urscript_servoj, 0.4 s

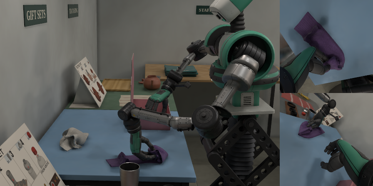R joints 57 74 -89 137 29 -35 40, 342 -107 117, 10 12 -99, 70 70 16, 37, tips 15 21 124, 21 73 125, 4 73 125, -12 74 122, -28 75 109. L joints 35 30 -43 84 59 -105 54, 372 139 40, -81 -28 -52, -49 -18 86, 5, tips 14 -36 124, 21 -56 126, 4 -57 125, -13 -53 122, -28 -53 110. Torso joints 315. Base. Camera 408 1597 644, 1 -97 -23, -100 -2 2
servoj([0.9919, 1.2888, -1.5469, 2.3939, 0.5127, -0.6047, 0.7049]) # right
rq_move(157) # right
set_thumb([0.015, 0.021, 0.124]) # right
set_index([0.021, 0.073, 0.125]) # right
set_middle([0.004, 0.073, 0.125]) # right
set_ring([-0.012, 0.074, 0.122]) # right
set_little([-0.028, 0.075, 0.109]) # right
servoj([0.6194, 0.5206, -0.7513, 1.4680, 1.0367, -1.8337, 0.9497]) # left
rq_move(242) # left
set_thumb([0.014, -0.036, 0.124]) # left
set_index([0.021, -0.056, 0.126]) # left
set_middle([0.004, -0.057, 0.125]) # left
set_ring([-0.013, -0.053, 0.122]) # left
set_little([-0.028, -0.053, 0.110]) # left
set_torso([0.315])
set_base([0.000, 0.000, 0.0000])

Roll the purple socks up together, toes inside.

servoj([0.9921, 1.2885, -1.5471, 2.3931, 0.5135, -0.6041, 0.7043]) # right
set_thumb([0.015, 0.020, 0.125]) # right
set_little([-0.028, 0.076, 0.109]) # right
servoj([0.6345, 0.5212, -0.7482, 1.4668, 1.0381, -1.8469, 0.9497]) # left
rq_move(197) # left
set_thumb([0.015, -0.029, 0.124]) # left
set_index([0.021, -0.064, 0.125]) # left
set_middle([0.005, -0.064, 0.125]) # left
set_ring([-0.012, -0.064, 0.122]) # left
set_little([-0.027, -0.066, 0.109]) # left
